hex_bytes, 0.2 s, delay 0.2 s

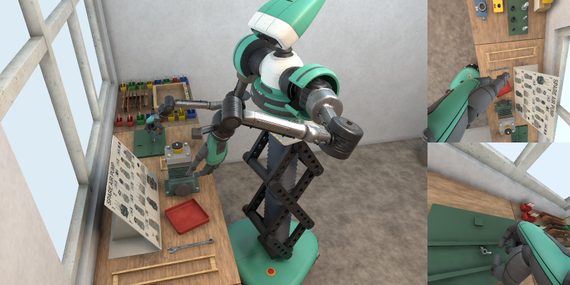R -349 1012 1586, 1 100 0, -92 1 38, 4, tips 18 33 107, 18 61 108, 6 43 74, -10 40 66, -22 39 59. L -83 606 847, -64 41 65, -24 -91 34, 10, tips 69 -88 87, 29 -109 120, 5 -116 127, -18 -110 121, -41 -93 104. Base. Camera 1057, -2 56 83, 100 4 0

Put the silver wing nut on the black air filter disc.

82380C8838007FD73CF3B800800800800800800800800800800800800800800800800800800800800800E63800800800800800800800800800800800800800800800800800800
